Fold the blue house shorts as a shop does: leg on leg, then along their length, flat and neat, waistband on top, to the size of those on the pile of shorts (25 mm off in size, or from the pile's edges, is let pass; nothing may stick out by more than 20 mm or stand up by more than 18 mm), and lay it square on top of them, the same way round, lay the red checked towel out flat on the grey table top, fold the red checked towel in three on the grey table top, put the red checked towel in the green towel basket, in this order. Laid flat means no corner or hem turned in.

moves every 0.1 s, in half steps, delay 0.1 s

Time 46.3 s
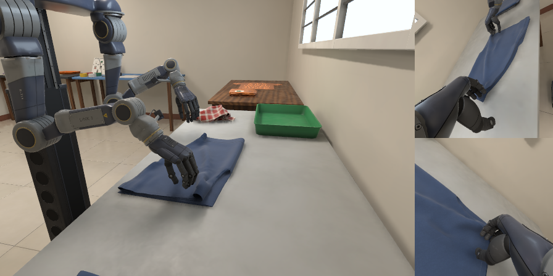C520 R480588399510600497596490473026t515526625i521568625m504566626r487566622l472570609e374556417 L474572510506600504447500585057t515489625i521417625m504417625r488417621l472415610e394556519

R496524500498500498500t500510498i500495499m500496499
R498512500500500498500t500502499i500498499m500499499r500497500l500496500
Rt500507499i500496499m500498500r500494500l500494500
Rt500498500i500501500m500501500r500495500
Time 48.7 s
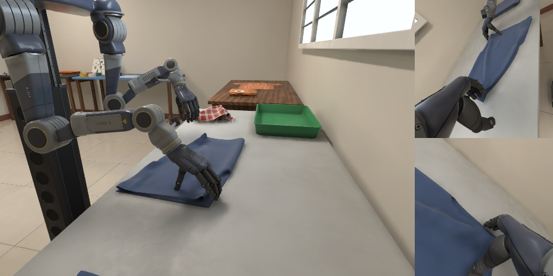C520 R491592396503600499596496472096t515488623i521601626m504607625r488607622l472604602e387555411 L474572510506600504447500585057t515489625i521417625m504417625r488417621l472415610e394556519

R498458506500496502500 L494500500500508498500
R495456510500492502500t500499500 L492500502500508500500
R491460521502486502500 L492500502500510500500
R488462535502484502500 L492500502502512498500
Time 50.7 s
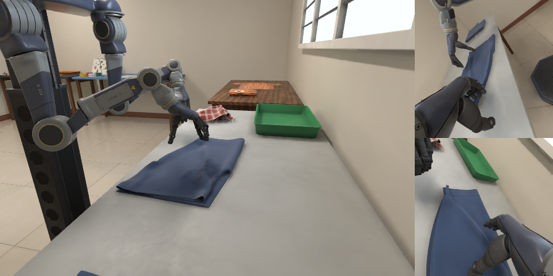C520 R481572447501600495593500537096t515488623i521601626m504607625r488607622l472604602e392554411 L467573512510599501487500599057t515489625i521417625m504417625r488417621l472415610e398556517

R498498504500498498500
hold
hold
B501500500
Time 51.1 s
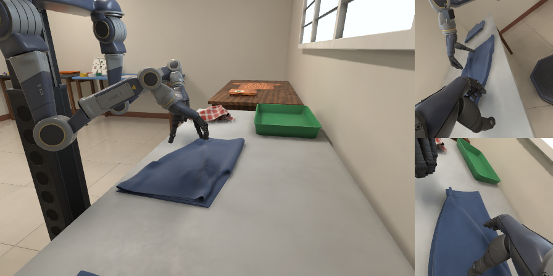C520 R481572447502600495593500538096t515488623i521601626m504607625r488607622l472604602e392554411 L466573512510599501487500599057t515489625i521417625m504417625r488417621l472415610e398556517

B509499500
B522498500
B534496500
B543495500
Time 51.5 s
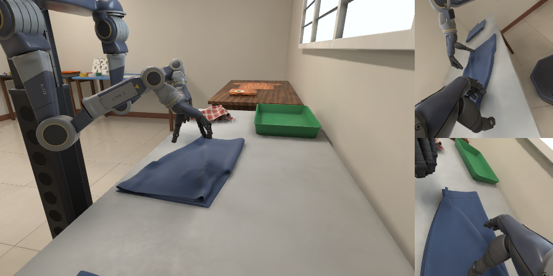C520 R488572445503600495593499538096t515488623i521601626m504607625r488607622l472604602e401554408 L474573510511599501487500599057t515489625i521417625m504417625r488417621l472415610e407556515

R506504496 B549495501
B550495501
B546495500
B539496500
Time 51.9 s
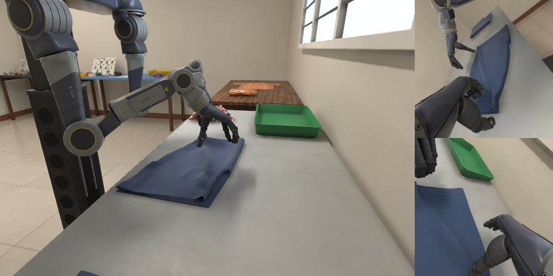C520 R511573437502600495593500538096t515488623i521601626m504607625r488607622l472604602e421554401 L496574502510600501487500599057t515489625i521417625m504417625r488417621l472415610e427556508

L492496500 B528497500
B516498500
hold
hold
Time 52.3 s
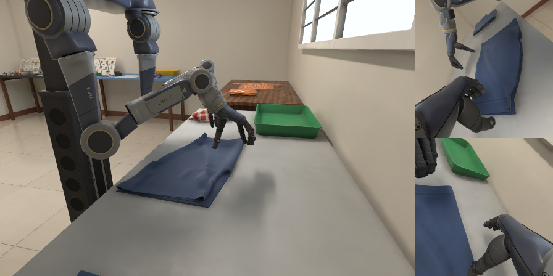C520 R518572435502600495593500538096t515488623i521601626m504607625r488607622l472604602e429554398 L503573499510600501487500599057t515489625i521417625m504417625r488417621l472415610e434556505

hold
hold
hold
hold
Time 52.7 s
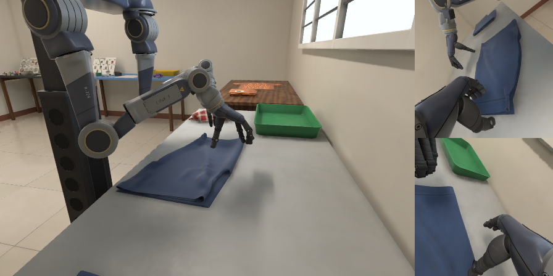C520 R517572435502600495593500538096t515488623i521601626m504607625r488607622l472604602e429554398 L503573500510599501487500599057t515489625i521417625m504417625r488417621l472415610e435556505

hold
hold
hold
hold
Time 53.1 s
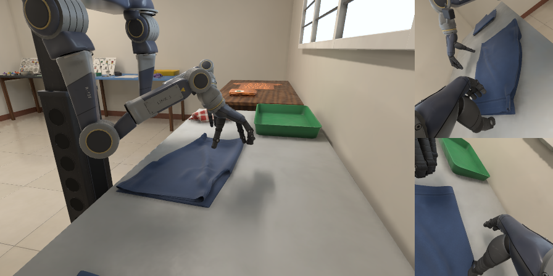C520 R517572435502600495593500538096t515488623i521601626m504607625r488607622l472604602e429554398 L503573500510599501487500599057t515489625i521417625m504417625r488417621l472415610e435556505

R503500512500494500500t500509501i500496500m500492500r500492500l500495503 L498502500500502500500
R507500526500488500500t500513501i500491499m500487500r500488500l500491505 L498504500
R508498534500486500500t500514501i500493499m500487500r500488500l500491504 L498504500498504500500
R508498540498484500500i501495498m500487500r500488500l500491504 L496504498498506500500
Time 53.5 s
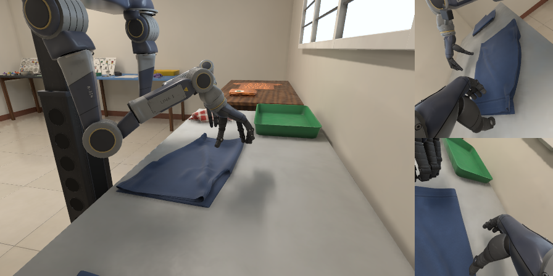C520 R519572440502600495590500544080t515499624i520592626m504595625r488596622l472596607e432553398 L503574500510600500489501599057t515489625i521417625m504417625r488417621l472415610e435556505

R508500544498482500500i501492499m500488500r500488500l500492503 L494506498500506500500
R509500548500480500500i500495500m500495500r500495500l500491502 L494506500500506500500
R511500549500478500500t500501498i500494500m500495500r500495500 L496506500498506498500
R511502551500478500500t500500499i500499500m500499500r500497500 L496506500498506498500
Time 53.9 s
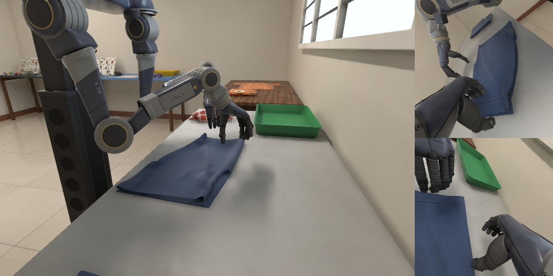C520 R522573450503600494582501558066t515504625i521586625m504585625r488587622l472585609e440551399 L502576499510599499494502600057t515489625i521417625m504417625r488417621l472415610e435556505

R511502553500478500500t500508500i500493500m500496500 L494508500498506500500
R511502553500476500500t500502500i500498500m500499500 L494508498498508500500
R511502553500476498500t500502500 L496508498500508500500
R511502553500476498500t500513499i500495500m500497500 L496508500500506500500
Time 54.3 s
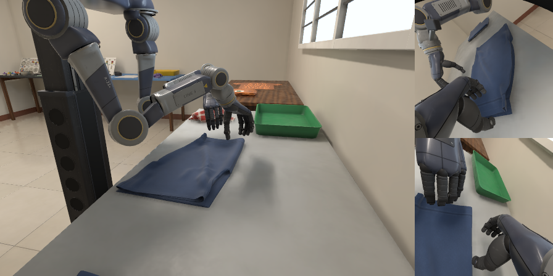C520 R525573462504600494570502571059t515508625i521582625m504583625r488583622l472585609e448547401 L501578499510599498499503600057t515489625i521417625m504417625r488417621l472415610e435556505

R509504554498474500500t500503500i500501500m500501500 L494508500498506500500
R507508554498476500500m500501500 L494508498498508500500
R505512552500478500500 L496508498498508500500
R505514550500478500500 L496506500498506498500
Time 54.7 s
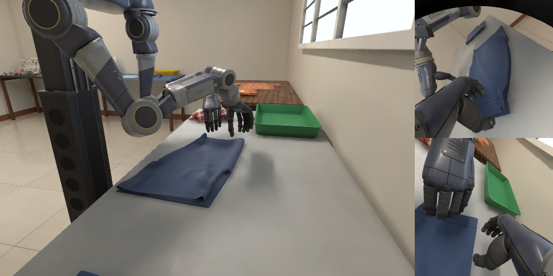C520 R527576474504600493555503583056t515512624i521583625m504583625r488583622l472585609e456542405 L501580499510599495505504600057t515489625i521417625m504417625r488417621l472415610e435556505

R503514546500478500500 L496506500500506498500
R500516544500478500500t500499500 L494506498500506500500
R500518540500480500500 L496506498498506500500
R500516536498484500500 L496506498498506500500
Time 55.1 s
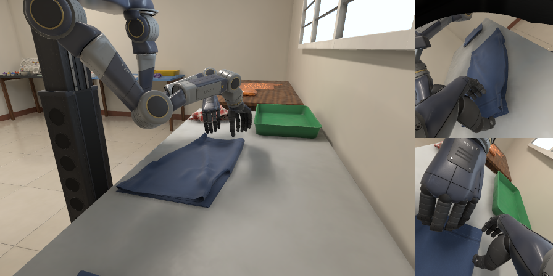C520 R528580485505600493540504591057t515511624i521583625m504583625r488583622l472585609e462538411 L500581499510599494510505599057t515489625i521417625m504417625r488417621l472415610e435556505

R500514530498486500500 L496504500500504500500
R497512526500488500500 L496502500
R497506514 L496500498500502500500
hold
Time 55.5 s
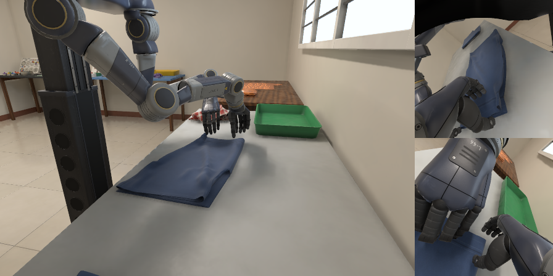C520 R528582490505600492533506594057t515511624i521583625m504583625r488583622l472585609e464535415 L500582499510599493512505599057t515489625i521417625m504417625r488417621l472415610e435556505

R498498498
hold
L498500500
R498504500500498500500 L498506500
R496512500 L498512498
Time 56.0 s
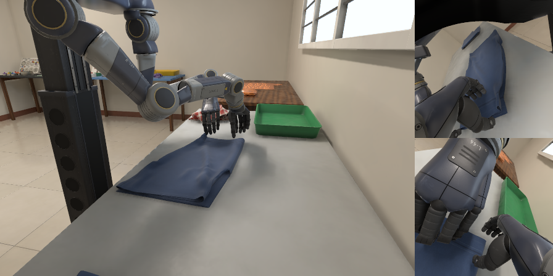C520 R528583490505600493533505594057t515511624i521583625m504583625r488583622l472585609e464535415 L500583499510599493512505599057t515489625i521417625m504417625r488417621l472415610e435556505

R496516498 L496516498
R496518498 L494520498
R496520498 L494522498
R496522500 L494522498
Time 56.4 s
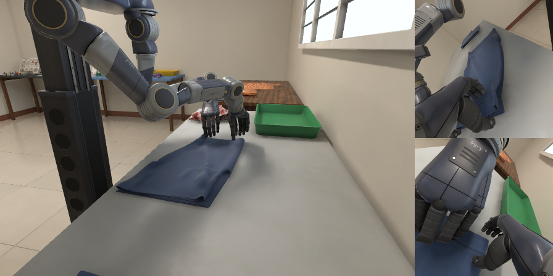C520 R528587491505600493532505595057t515511624i521583625m504583625r488583622l472585609e463535416 L499587499510599493512505599057t515489625i521417625m504417625r488417621l472415610e432556506

R496522500 L496522498
R496522498 L496520498
R496518498 L496516498
R496514500 L496514498
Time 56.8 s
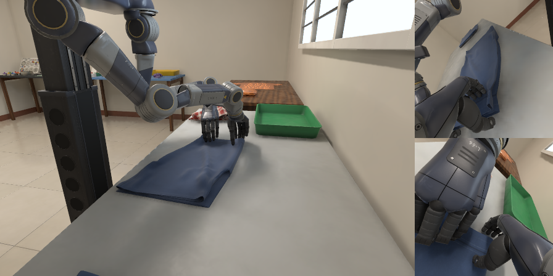C520 R527592491505600493532505595057t515511624i521583625m504583625r488583622l472585609e463536416 L499592499509599493512505599057t515489625i521417625m504417625r488417621l472415610e431556506

R496506500
hold
hold
hold
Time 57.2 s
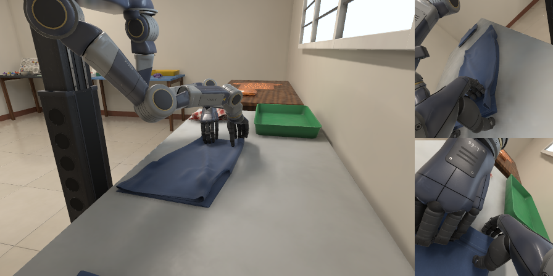C520 R527592491505600493532505595057t515510624i521582625m504583625r488583622l472585609e462536416 L498593499510599494512505599057t515489624i521417625m504417625r488417621l472415610e430556506

Rt500505500i500495500m500495500r500495500l500495500 L498502498t500494500i500505500m500505500r500505500l500504500
hold
Rm500495500r500495500l500495500 Li500505500m500505500r500505500
Rt500505500i500496500m500496500r500497500 Lt501499500i500501500m500501500r500504500l500505500
Lt501494500i500503500m500502500r500505500l500506500
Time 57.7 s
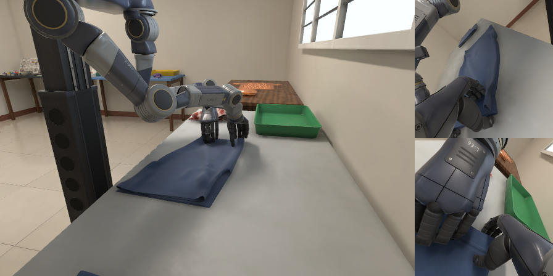C520 R527592491505600493532505595050t515513625i521579625m504578625r488578622l472579609e462536417 L498593499510599494512505599049t514486625i521421625m504422625r488423622l472419610e430556506

Rt501502500i500499500m499500500r500495500l500496500 Lt501486498i500507499m500504499
Rt501509499i500496500m500499500r500495500l500495500 Lt502479496i500511498m500506498
Rt501516497i500492499m500496499 Lt502482496i500511498m500507498r500503500l500503500
Rt502521496i500489499m501494499r500498500 Lt501492499i500508500m500505500r500505500l500505500
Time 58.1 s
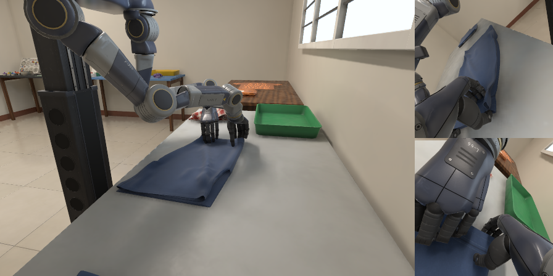C520 R527592491505600493532505595042t515519624i521576625m504575625r488573622l472575609e462536417 L498593499510599493512505599026t516469622i521429624m504427624r488427622l472425610e430556506

Rt501516497i500490499m500494499r500497500l500497500 Lt500501501i500503501m500503501r500505500l500505500
Rt500507499i500495500m500496500r500495500l500495500 Lt499505502m500502501r500505500l500505500
Rt500501501m500497500r500494500l501494500 Lt499505501i500501500m500502500r500505500l500505500
Rt499498501r500495500 Lt499504501i500501500m500502500
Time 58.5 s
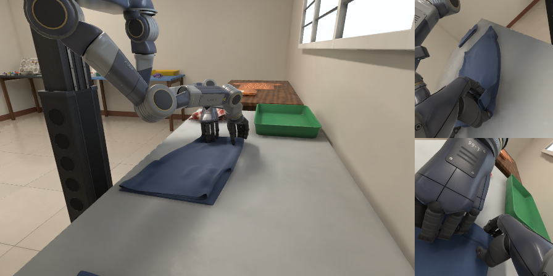C520 R527593491505600493532505595025t516529622i521568624m504569624r488569622l472570609e462536417 L498593499510599493512506599024t516470623i521432625m504430625r488433622l472431610e430556506

Rt499497501i500500501r500496500l500497500 Lt500503501
Rm500499501r500497500l500497500 Lt500503501i500500501
Rt499497501 Lr500501500
Rl500499500
Ri500501500m500501500r500502500l500503500 Lt500502500i500499500m500500501r500498500l500498500
Rt500497501i500502500r500505500l500506500 Lt500502501i500498500m500499501r500494500l500495500
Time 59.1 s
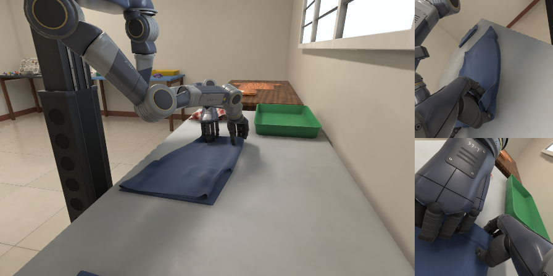C520 R527592491505600493532505595026t515527623i521568625m504568625r488565622l472566609e462536417 L498593499510599493512506599027t515474624i521432625m504431625r488436622l472433610e430556506

Rm500502500r500506500l500506500 Lt500502500m500499500l500494500
Ri501502500 Lt500502501
Rt499496501
Lt500503500i500498500
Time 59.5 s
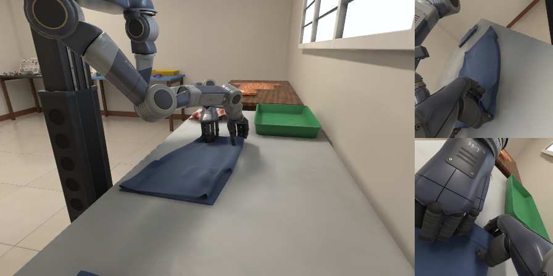C520 R527592491505600493532505595029t515526624i521570625m504570625r488571622l472572609e463536417 L498593499510599493512506599029t515474624i521431625m504430625r488430622l472427610e430556506

Rt499503501i500495500m500495500r500494500l500495500 Lt500495500i500504500m500504500r500505500l501505500
hold
Rt500504500m500495500l500495500 Lt500496500m500504500r500505500l500505500
Rr500495500l500495500 Lt500497500i500504500m500505500r500504500l500504500
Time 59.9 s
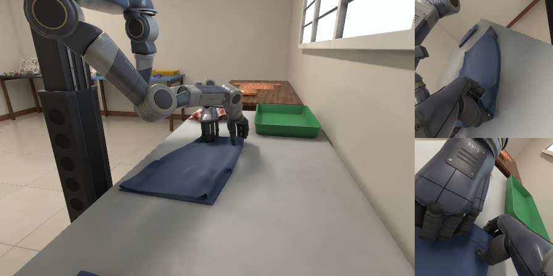C520 R527592491505600493532505595024t515527625i521566625m504566625r488565622l472567609e463536417 L498593499510599493512506599023t515471624i521433625m504433625r488435622l473432610e430556506

Rt500509498i500496499m500498499r500495500l500495500 Lt500498500i500505500m500505500
Rt501516496i499492498m500497499 Lt501494498i500503499m500501499r500503500l500504500
Rt501521493i499490497m500495498 Lt501486496i500508498m500503499r500503500l500504500
Ri499492498l500499500 Lt502480494i500511497m500505498r500503500
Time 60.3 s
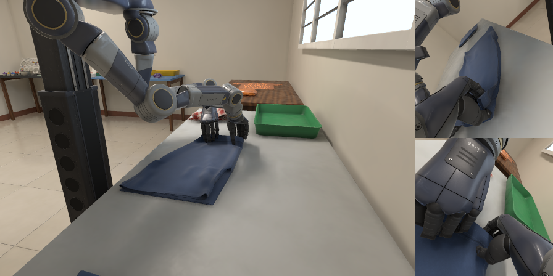C520 R527592491505600493532505595010t516536623i520559624m504563624r488561622l472563609e463536417 L498593499510599493512506599014t516465623i521436625m504436625r488439622l472437610e430556506

Rt501514495i500494498m500497499r500498499l500498500
Ll500501500
Rm500498500r500498500 Li500508498m501504499r500502500l500502500
Rm500497500r500498500l501499500 Lt502492497i500509497
Ri500494498 Lt502491496r500502500
Rt501511496r500498500l500499500 Lm500504499l500501500
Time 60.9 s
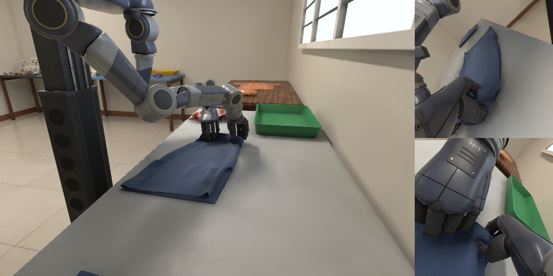C520 R527592491505600493532505595004t516540621i521559624m504560624r488559622l473560609e462536417 L499593499510599493512506599002t515457621i521439625m504439624r488442622l472440610e430556506

Ri500493498l500499500
R498496496m500498499r500498500 L496496500
R496486492t501511496l500499500 L496486496502500500500
R495476490502500498500t501511496m500497499 L493476490r500501500
R495468486i499492498l500499500 L493470486502500498500
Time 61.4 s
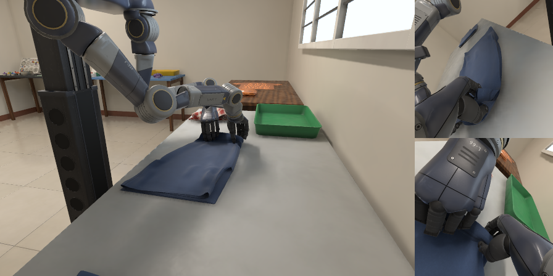C520 R527591490505600493532505595003t516541621i521559624m504559624r488558622l472559609e462537415 L498591498510599494512505599001t516456621i521440624m504440624r488442622l472441610e430556506

R493466480504500500500r500499500 L491466482
R491464478504500500500 L491464478502500498500l500501500
R493464476t501511496i500491497m500497499r500499500l500499500 L491464474502500498500
R493464474502500498500 L491464474502500498500
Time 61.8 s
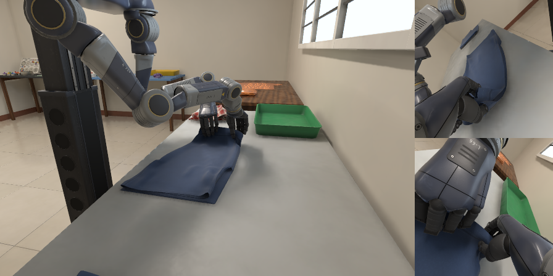C520 R526583486506600496532502595002t516542621i521559625m504559624r488557622l472558609e460539410 L497583494512599495512503599001t516456621i521440624m504440624r488443622l472441610e428556507

R490464472m500496499r500499500e495506474 L489464475i499509498
R490464470502500500500l500499500 L488464473502500498500
R490466470504500500500t501512496r500499500 L490466470t501491497m500504499
R490468470i499490497 L490468470502500498500t501490497r500501500
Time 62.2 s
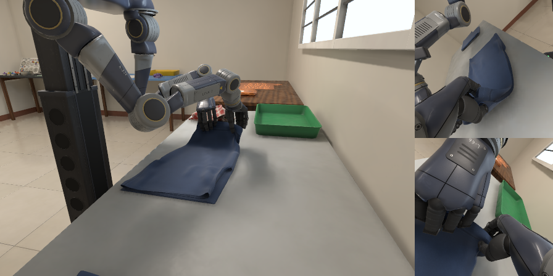C520 R524575480507600497532500595002t517542622i521559625m504559624r488556622l472557609e458541405 L495575489513599497512502599001t515457621i521441625m504440624r488443622l472442610e428556508

R490468472502500500500 L490470472i500509497m500504499r500502500l500501500
R491470474502500498500m501495498r500499500l500499500 L488472473500500498500t502489496m500505499
R491474474502500498500t501513495i499489496 L491474474500500498500t502488495i499510496r500502500l500502500
R491478476502500500500r500498500 L491476478502500498500
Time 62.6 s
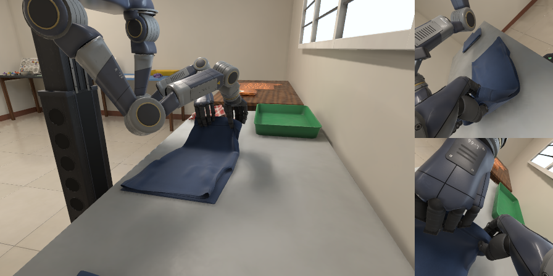C520 R522569474509600499532498595001t517542622i521559625m504558625r488555622l472556609e456542402 L494569483515599497512501599001t516457622i522441625m504441625r488444622l472442610e428556508

R493480480502500500500 L491480480i499511496
R495482482502500500500 L493484482
R495488488 L495488488
hold
